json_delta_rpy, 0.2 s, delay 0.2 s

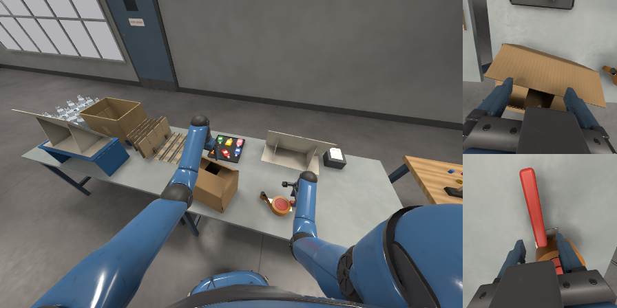R 462 -442 65, 0 0 -100, -96 27 0, 56. L 683 21 300, 9 -5 -99, -52 -86 0, 94. Base. Head -9 47. Camera 109 -13 911, 67 -11 -73, -16 -99 0

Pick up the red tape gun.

{"right": {"position": {"x": -0.2, "y": 0.0, "z": -20.5}}}
